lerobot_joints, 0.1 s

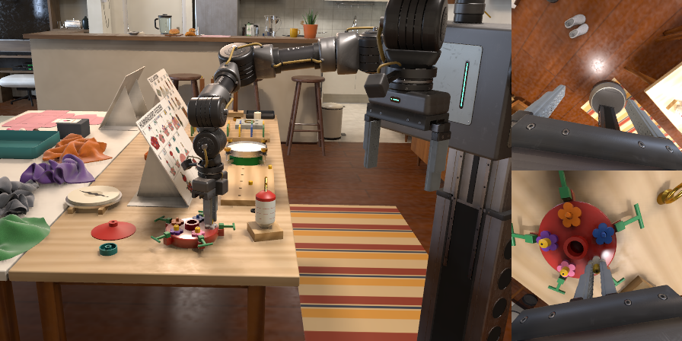R joints 83 42 -108 88 -66 -5 12, 540 -335 56, 1 0 -100, -83 -56 0, 13. L joints 124 33 -113 97 -85 27 150, 544 295 369, 0 0 -100, 0 -100 0, 110. Torso joints 792. Base. Camera 1104 792 597, -50 -81 -31, -85 52 2
{"right_j1.pos": 82.9, "right_j2.pos": 41.7, "right_j3.pos": -107.8, "right_j4.pos": 87.9, "right_j5.pos": -66.4, "right_j6.pos": -4.6, "right_j7.pos": 12.3, "right_grip.pos": 12, "left_j1.pos": 124.5, "left_j2.pos": 32.6, "left_j3.pos": -112.5, "left_j4.pos": 96.6, "left_j5.pos": -84.6, "left_j6.pos": 27.3, "left_j7.pos": 149.5, "left_grip.pos": 100, "t1.pos": 792.2, "forward.pos": 0.0, "left.pos": 0.0, "turn_left.pos": 0.0}

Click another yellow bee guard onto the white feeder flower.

{"right_j1.pos": 82.3, "right_j2.pos": 41.5, "right_j3.pos": -107.9, "right_j4.pos": 87.3, "right_j5.pos": -65.9, "right_j6.pos": -4.6, "right_j7.pos": 11.9, "right_grip.pos": 0, "left_j1.pos": 124.5, "left_j2.pos": 32.6, "left_j3.pos": -112.5, "left_j4.pos": 96.6, "left_j5.pos": -84.6, "left_j6.pos": 27.4, "left_j7.pos": 149.5, "left_grip.pos": 100, "t1.pos": 792.2, "forward.pos": -0.1, "left.pos": -0.1, "turn_left.pos": 0.0}
